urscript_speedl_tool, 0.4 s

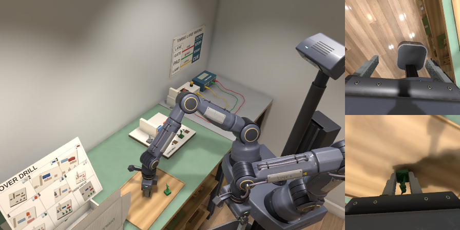R -8 1211 970, 0 100 0, 11 0 99, 27. L 292 915 640, 0 100 0, -42 0 91, 110. Base. Camera 1236, 6 60 80, 100 -10 0

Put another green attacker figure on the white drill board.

speedl(in_tool([0.000, 0.024, -0.041, 0.00, -0.01, 0.11]), a=5) # right
rq_move(255) # right
speedl(in_tool([0.000, 0.000, 0.000, 0.00, 0.00, 0.00]), a=5) # left
rq_move(0) # left
set_base([0.000, 0.000, 0.000])
